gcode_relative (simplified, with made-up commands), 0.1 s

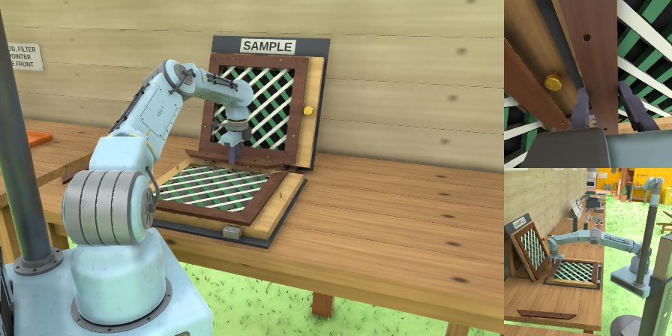R 542 495 72, 0 0 -100, -79 -62 0, 39. Base. Camera -24 -606 524, 45 81 -37, 87 -49 0

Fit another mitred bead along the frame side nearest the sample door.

G91 G1 X2.1 Y-1.2 Z-0.3 A0.4 B-0.2 C0.3 S0.0
